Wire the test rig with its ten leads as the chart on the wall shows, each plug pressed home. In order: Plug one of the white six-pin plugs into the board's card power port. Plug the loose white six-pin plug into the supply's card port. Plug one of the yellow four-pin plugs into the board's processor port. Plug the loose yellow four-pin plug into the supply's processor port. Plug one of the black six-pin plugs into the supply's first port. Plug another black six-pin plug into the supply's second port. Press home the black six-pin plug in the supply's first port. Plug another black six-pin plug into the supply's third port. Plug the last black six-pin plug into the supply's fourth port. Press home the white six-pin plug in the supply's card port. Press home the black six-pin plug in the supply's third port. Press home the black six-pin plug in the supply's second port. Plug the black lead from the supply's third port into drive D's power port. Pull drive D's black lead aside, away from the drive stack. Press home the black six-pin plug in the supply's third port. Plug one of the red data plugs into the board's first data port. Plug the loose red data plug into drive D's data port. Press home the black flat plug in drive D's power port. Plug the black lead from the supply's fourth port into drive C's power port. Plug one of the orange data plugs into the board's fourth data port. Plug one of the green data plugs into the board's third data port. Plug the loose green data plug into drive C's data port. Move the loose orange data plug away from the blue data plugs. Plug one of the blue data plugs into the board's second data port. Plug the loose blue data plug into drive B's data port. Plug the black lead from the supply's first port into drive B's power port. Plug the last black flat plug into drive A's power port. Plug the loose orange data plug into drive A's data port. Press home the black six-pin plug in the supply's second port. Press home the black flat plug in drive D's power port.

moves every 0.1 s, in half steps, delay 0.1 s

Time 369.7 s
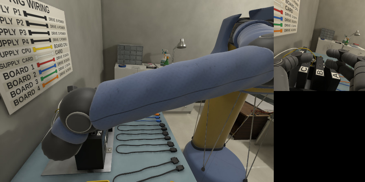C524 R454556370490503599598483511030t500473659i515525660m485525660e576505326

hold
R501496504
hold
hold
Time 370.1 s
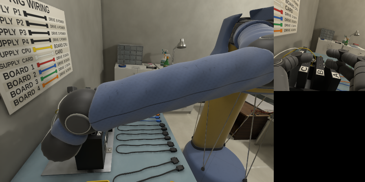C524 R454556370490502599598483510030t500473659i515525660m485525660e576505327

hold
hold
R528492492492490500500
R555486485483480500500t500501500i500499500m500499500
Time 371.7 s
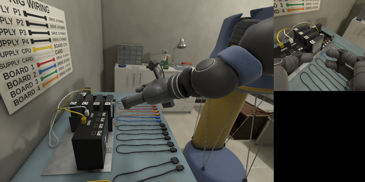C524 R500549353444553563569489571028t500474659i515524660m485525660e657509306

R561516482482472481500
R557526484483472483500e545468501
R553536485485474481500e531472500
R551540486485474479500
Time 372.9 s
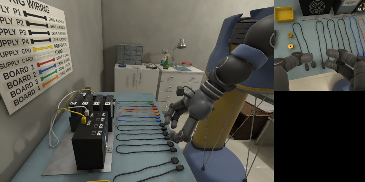C524 R533575340457590508509495599028t500474659i515524660m485525660e675492306

R547542485496472473500
R547542485497472475500
R545542486499472473500
R545542484502472473500e442428495
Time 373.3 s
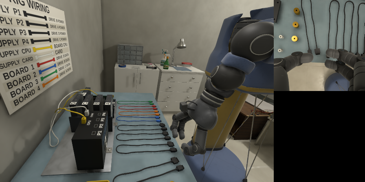C524 R543585336473596499487497599028t500474659i515524660m485525660e669488305

R544542482502472473500e435410496
R547540482503472475500e443428499
R538534488503478480500e453452501
R521514493500490489500e467472501
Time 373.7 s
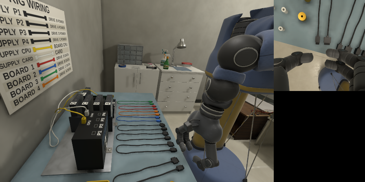C524 R553595332492600498467499594028t500474659i515524660m485525660e659474304

hold
hold
R501496501500500500500
R501510504i500499500m500499500
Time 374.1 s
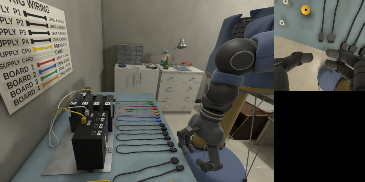C524 R555596331495600498464500593028t500474659i515524660m485525660e655470304

R501538507t500503499i500497499m500497499
R498550507t500501500i500499500m500499500
R490536501
R482514496500500500500
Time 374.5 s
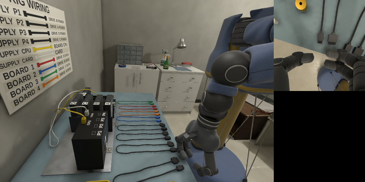C524 R554604332495600498464500593025t500475658i515523660m485523660e654476304

R473502493
R469496491
R469496488
R469496488i500501500
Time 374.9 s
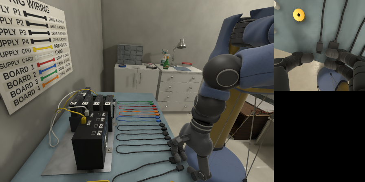C524 R548605330496600498464500593025t500475659i515523660m485523660e649478304

R468496490
R473498493e470504501
R480502494e476506501
R489502497e486506500
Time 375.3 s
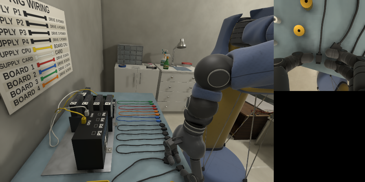C524 R542606327496600498464500593026t500475659i515523660m485523660e643478304

Ri500501501
Ri500502502
Ri500502502
Ri500502503
R501498501
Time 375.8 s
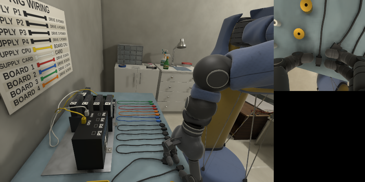C524 R541606327495600498464500593025t500475659i515523659m485523660e642478304

R501494501i500503503
R500492503
R500494503
R501498501
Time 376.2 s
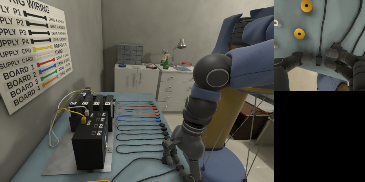C524 R540605327495600498464500593026t500475659i515524661m485523660e642478304

R501502501
R501504501
hold
Ri500501501
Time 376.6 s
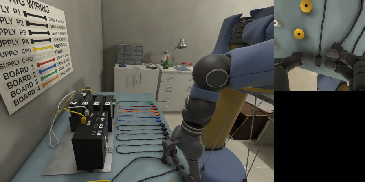C524 R540606327495600498464500593026t500475659i515524660m485523660e642478304

hold
hold
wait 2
Rt500505500i500496501m500495500
Ri500495500
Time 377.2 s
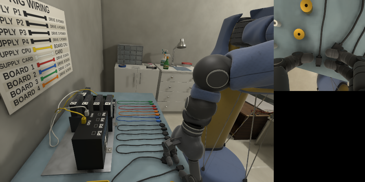C524 R540606327495600498464500593025t500475659i515523660m485523660e642478304

Ri500495500m500495500
Rt500503500i500495500m500495500
Rt500503500i500495500m500495500
Rt500503500i500496501m500495500
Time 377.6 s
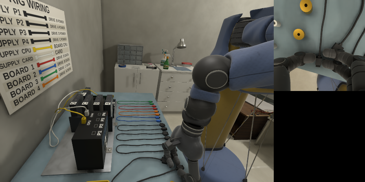C524 R540606327495600498464500593013t500481659i515516660m485516660e642478304

Rt500499500i500495501m500499500
Ri500495500m500501500
Ri500494499
Rt500502499i500499499m500498499
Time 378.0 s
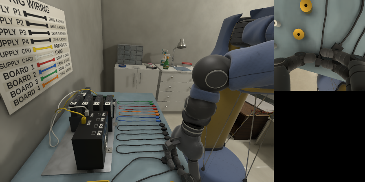C524 R540606327495600498464500593010t500480659i515511660m485515660e641478304

Rt500507496i500496497m500494497
Rt500512494i500493496m500490496
Rt500513493i500491495m500489495
hold
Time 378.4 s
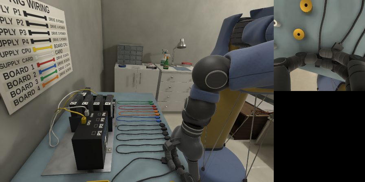C524 R540606327495600498464500593005t500483658i515508659m485514660e641478304

Rt500513493i500492495m500488494
Ri500492496
hold
Ri500492496m500487494
R501492501t500513493
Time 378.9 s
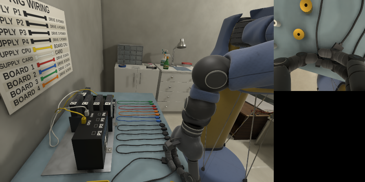C524 R540606327495600498464500593004t500484658i515507659m485514660e641478304

R501486501
R499476501
R497468500
R494462500
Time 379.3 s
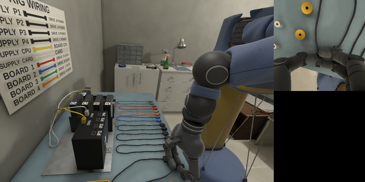C524 R540603327495600498464500593004t500484658i515507659m485514660e642477304

R493462498
R496474499
hold
hold
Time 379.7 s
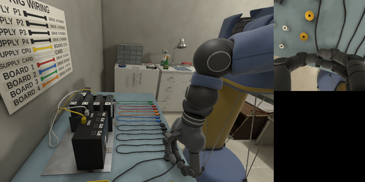C524 R539597326495600498464500593004t500484658i515507659m485514660e641472304

hold
hold
hold
hold
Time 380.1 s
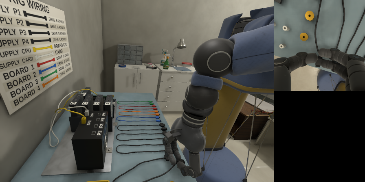C524 R539597326496600498464500593004t500484658i515507659m485514660e641472304

hold
hold
hold
hold
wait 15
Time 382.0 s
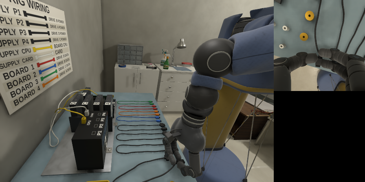C524 R539597326495600498464500593004t500484658i515507659m485514660e641472304

hold
hold
hold
hold
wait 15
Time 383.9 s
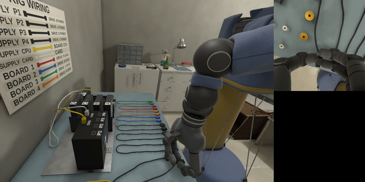C524 R539597326495600498464500593004t500484658i515507659m485514660e641472304

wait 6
R493470510496502516500
R484446515491504531500
R486436517490504538500
R483438517490504538500e582512501
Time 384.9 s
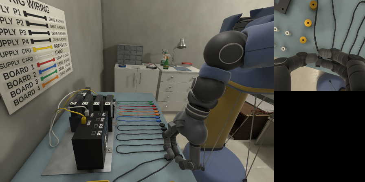C524 R536590328481598494466499594004t500484658i515507659m485514660e649472304

R477442514491504539500e581524502
R472448511491504539500e582538504
R467454507491504539500e578556505
R465460504492504541500e572568505
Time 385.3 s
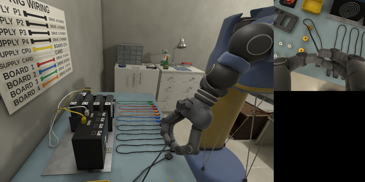C524 R529579330455589488469497595004t500484658i515507659m485514660e666474305

R459462501492504541500e571578509
R456466498492504541500e566598514
R452470497492504541500e559614518
R449474494492504541500e552622522
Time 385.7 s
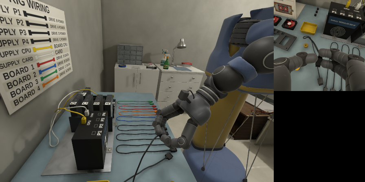C524 R519571330432572485473494596004t500484658i515507659m485514660e679488306

R446478491492504541500e542626526
R446480491494504542500e534630532
R444480491494504542500
R444480488494504542500
